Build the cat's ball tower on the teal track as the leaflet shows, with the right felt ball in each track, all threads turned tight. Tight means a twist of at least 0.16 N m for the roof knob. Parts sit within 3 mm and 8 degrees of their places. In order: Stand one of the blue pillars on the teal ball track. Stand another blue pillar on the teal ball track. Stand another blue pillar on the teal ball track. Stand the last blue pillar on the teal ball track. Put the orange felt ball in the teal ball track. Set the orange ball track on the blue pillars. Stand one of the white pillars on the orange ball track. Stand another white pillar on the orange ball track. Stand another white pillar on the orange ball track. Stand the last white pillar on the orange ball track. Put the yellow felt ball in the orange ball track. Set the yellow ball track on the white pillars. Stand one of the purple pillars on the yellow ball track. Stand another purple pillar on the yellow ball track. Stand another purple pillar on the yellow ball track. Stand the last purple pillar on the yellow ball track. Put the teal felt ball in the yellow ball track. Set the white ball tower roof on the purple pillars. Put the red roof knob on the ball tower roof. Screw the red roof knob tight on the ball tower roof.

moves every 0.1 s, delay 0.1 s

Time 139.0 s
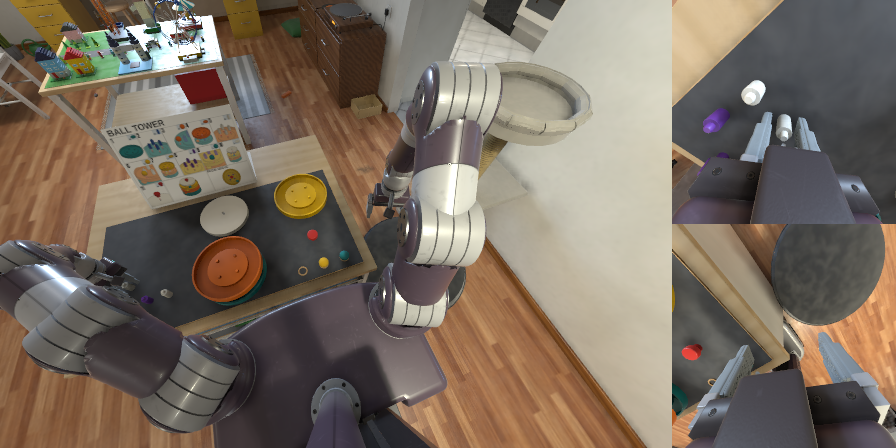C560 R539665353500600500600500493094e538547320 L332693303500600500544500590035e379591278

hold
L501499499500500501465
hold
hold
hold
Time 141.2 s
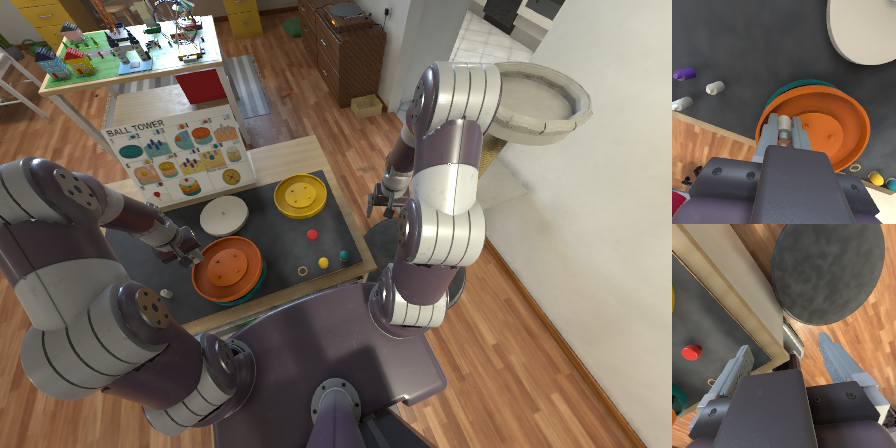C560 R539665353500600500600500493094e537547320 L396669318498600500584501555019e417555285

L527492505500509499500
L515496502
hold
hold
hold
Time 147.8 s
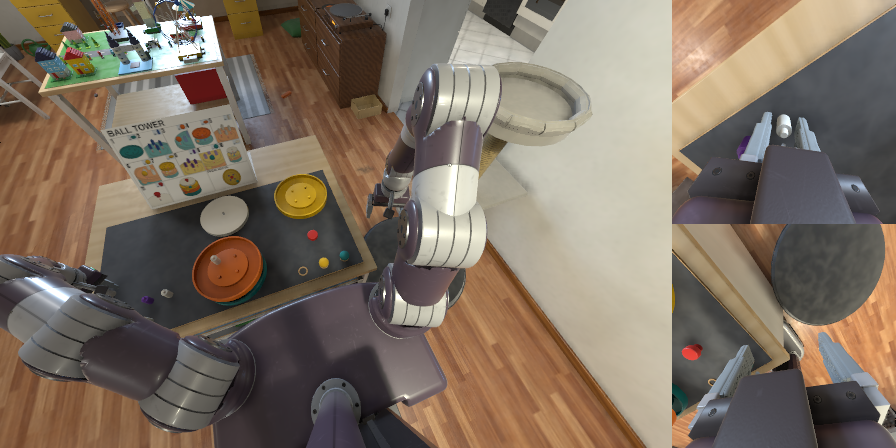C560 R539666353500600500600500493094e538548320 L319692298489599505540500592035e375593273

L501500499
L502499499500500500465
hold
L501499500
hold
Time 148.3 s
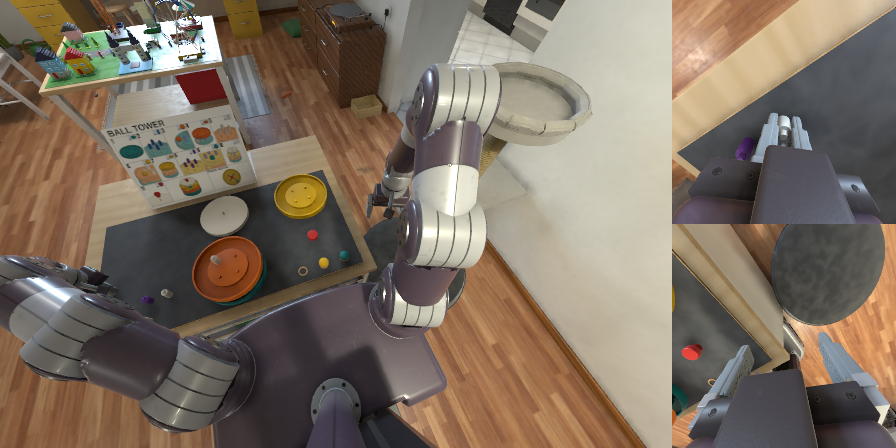C560 R539666353500600500600500493094e538548320 L319693298489599505540500592019e375594273

hold
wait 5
L504484500
L508470501
L522465505500503500500
L539470509499505500500
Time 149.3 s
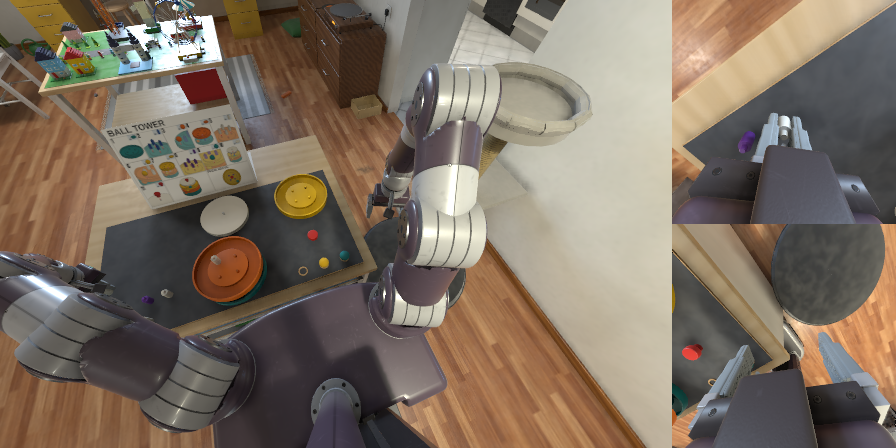C560 R539666353500600500600500493094e538548320 L320688298489599505540500592019e377588273

L549476512499507500500
L553482513500508499500
L553486513500509499500
L553488513500510499500
L553488513500511499500
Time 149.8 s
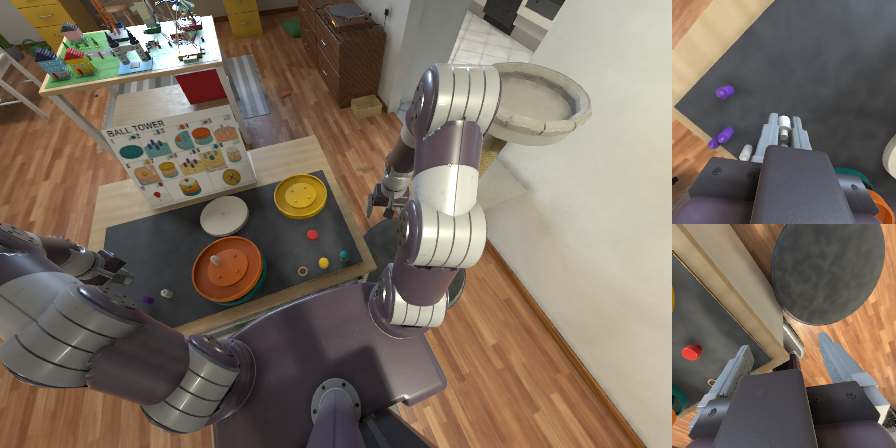C560 R539666353500600500600500493094e538548320 L343677305488599506551501586019e390569277

L554487513500511499500
L554487513500512499500
L554488513500513498500
L553488513500513498500
L553488513500514499500
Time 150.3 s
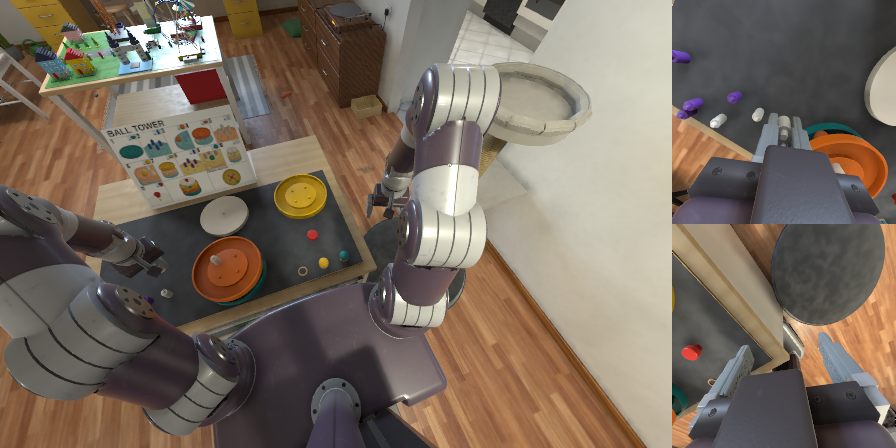C560 R539666353500600500600500493094e537548320 L371671312490599508568501573019e406557280

L553488513500515499500
L554488513500516499500
L554488513500516499500
L553489513500517499500
L551491512500517498500
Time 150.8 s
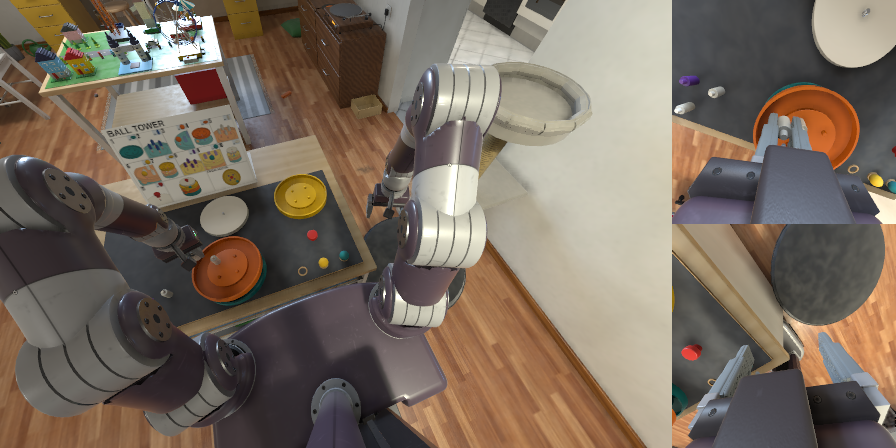C560 R539666353500600500600500493094e537548320 L399665319492599510585501552019e422550282

L545494511500515498500
L531502508501511499500
L517511503501506499500
L507510500
hold
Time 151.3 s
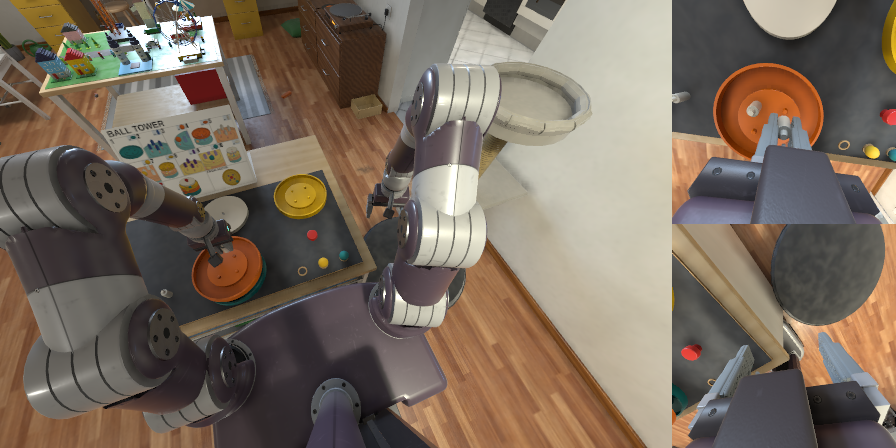C560 R539666353500600500600500493094e537548320 L417664324495599511595501533019e431549284

L501499499500501500500
hold
L500499499500500500500
hold
hold
hold
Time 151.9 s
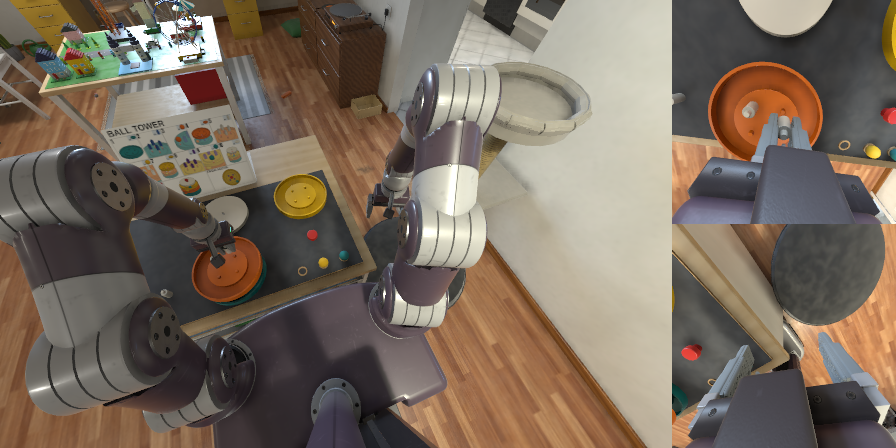C560 R539666353500600500600500493094e537548320 L418666325496599511595500531019e432549284

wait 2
L500508499
L500517499
L499518500
L499515500
L500510499
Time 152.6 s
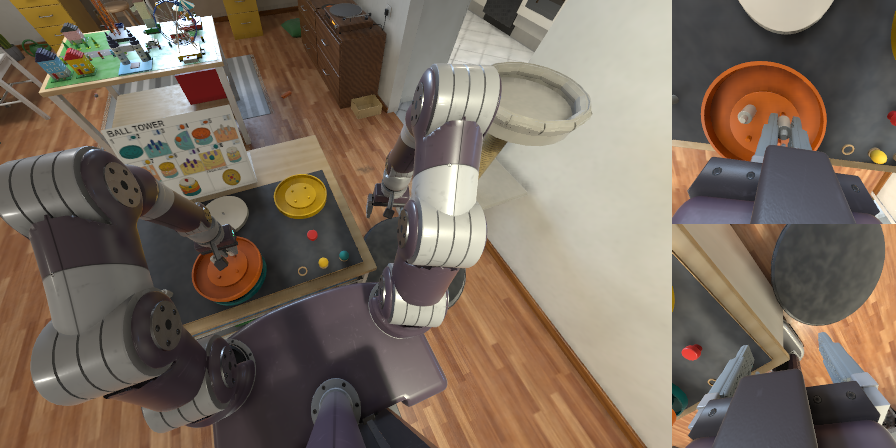C560 R539666353500600500600500493094e537548320 L418671325496599511595500531019e430553288

L500507498
L500506499
L500506499
L500506499
L500505499
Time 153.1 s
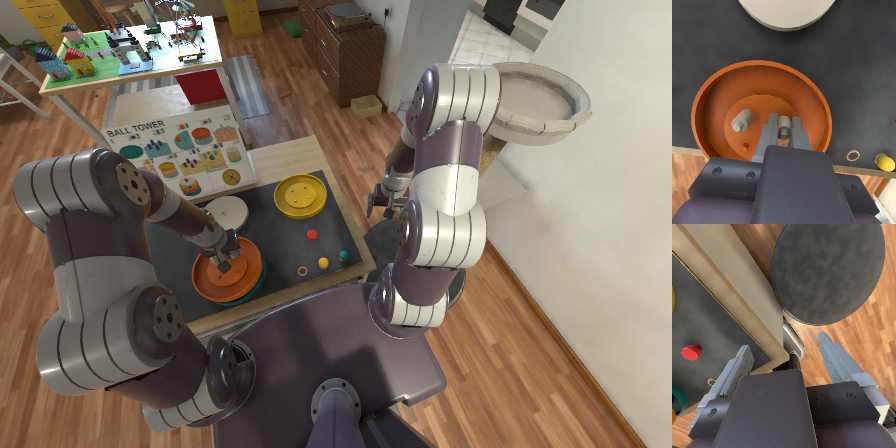C560 R539666353500600500600500493094e537548320 L418676325496599511595500531019e429556291

hold
hold
L500500499500500500510
hold
L500499499
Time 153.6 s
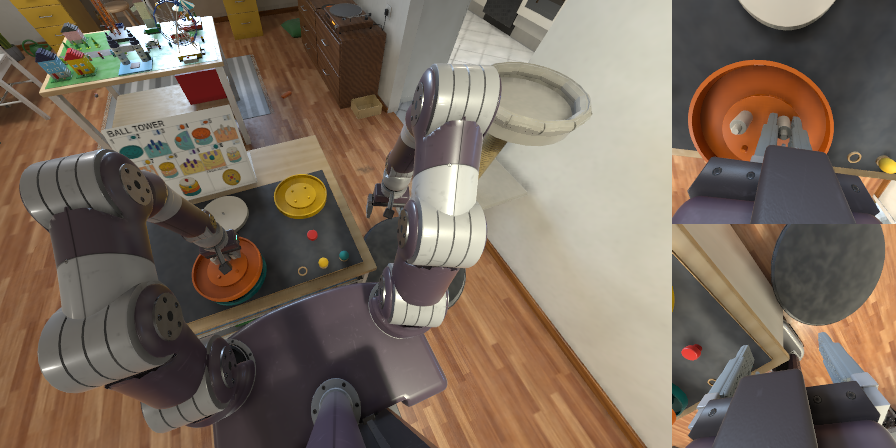C560 R539666353500600500600500493094e537548320 L418677325496599511595500531029e429557292

hold
hold
hold
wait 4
L499499499
hold
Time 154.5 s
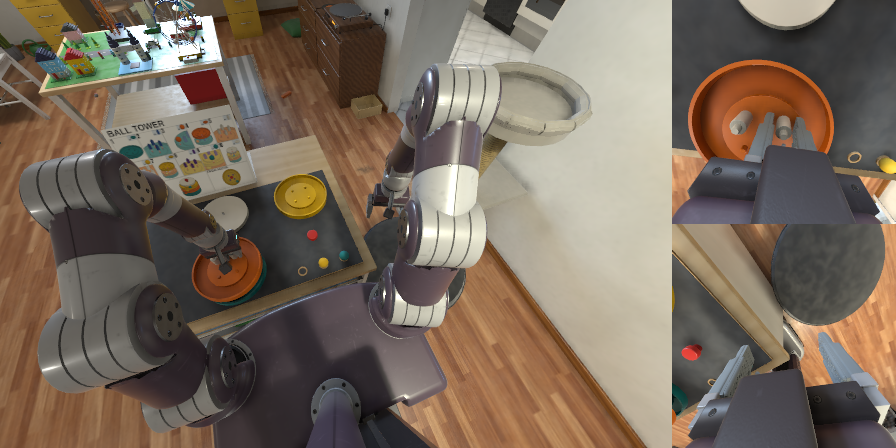C560 R539666353500600500600500493094e537548320 L418677325496599511595500531029e429557292

hold
hold
L500486498
L497472497500499500500
L485468492499495500500
L471473485498489499503
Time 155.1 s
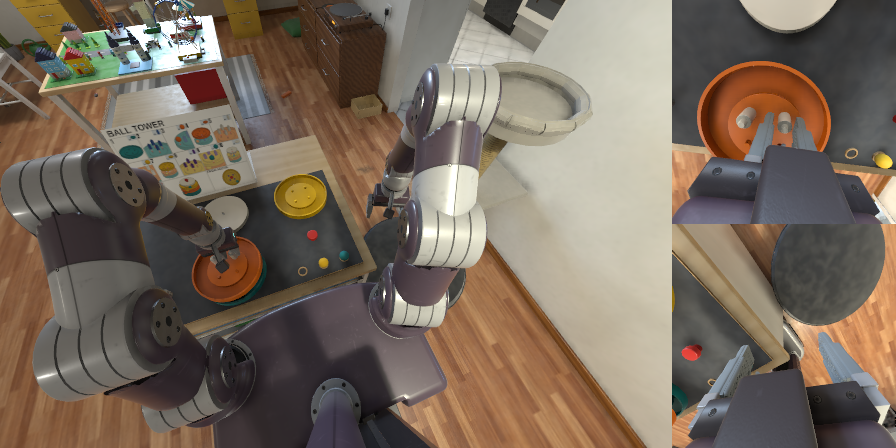C560 R539666353500600500600500493094e537548320 L418674324496599512595500531029e430553288

L460486480498485499500
L454498478497484499504
L453505477497483499500
L453507476497483499506
L454508476497483499500
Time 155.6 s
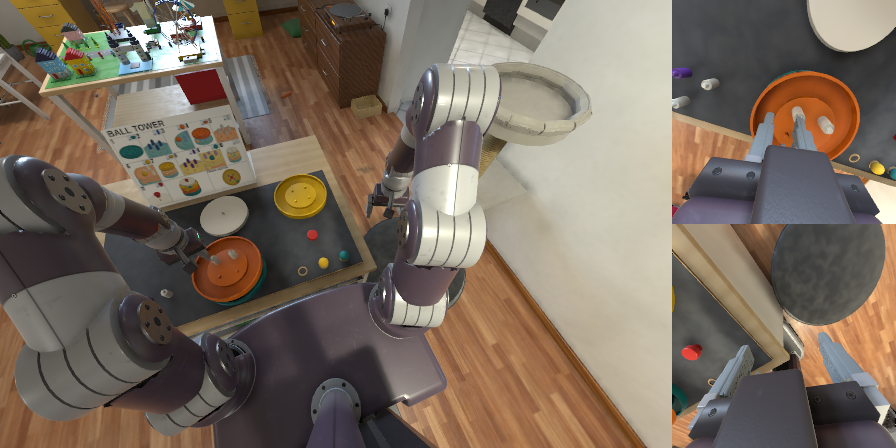C560 R539666353500600500600500493094e537548320 L398666315496600507584499554032e420550280

L453508476498484499500
L453510476498484499500
L455513477498485499500
L463520481498488500500
L472526485498492500500
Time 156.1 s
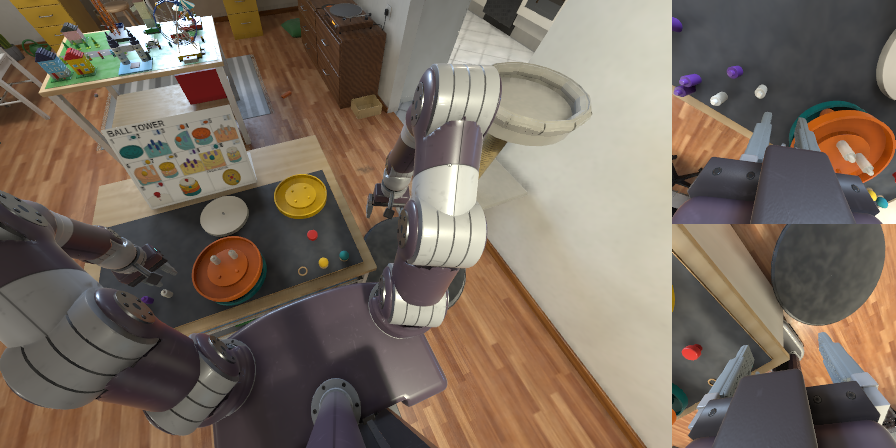C560 R539666353500600500600500493094e537548320 L373671303499600502565499576035e404557277

L485526491498496500500
L495521496499498500500
L500512498
hold
hold
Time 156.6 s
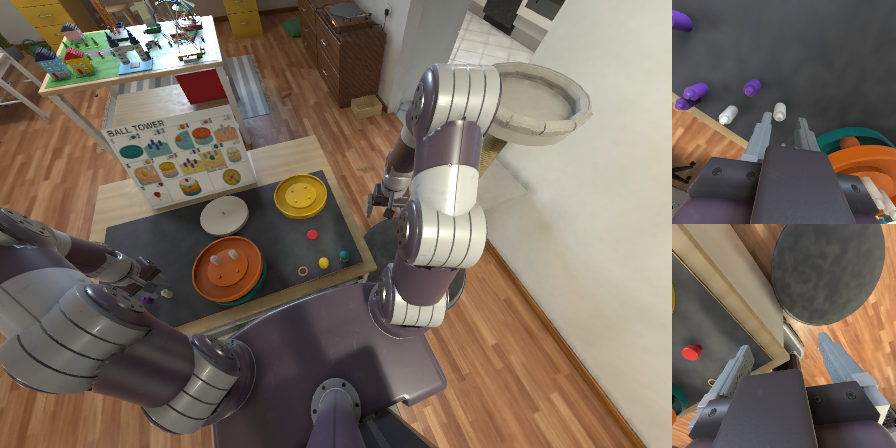C560 R539666353500600500600500493094e538548320 L366683299500600500559500581035e396566278

hold
L500500500
hold
hold
hold
L500501497
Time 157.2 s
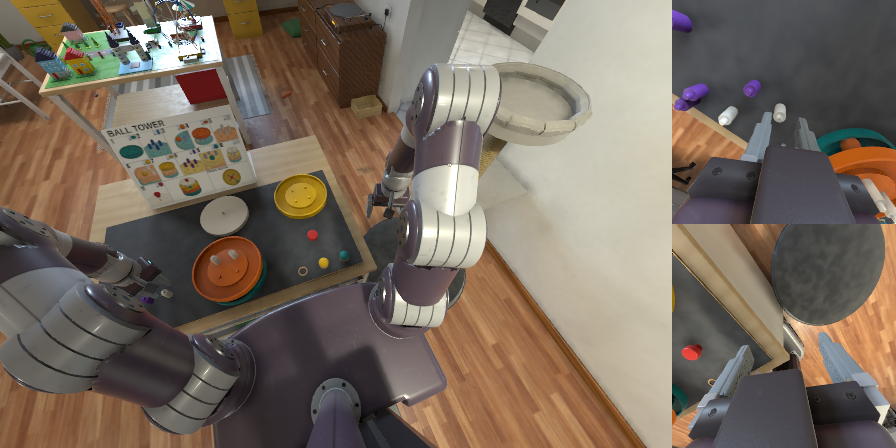C560 R539666353500600500600500493094e538548320 L366683299500600500559500581035e395566278

L500504496
L499510496
L499515497
L500517498
L501517498
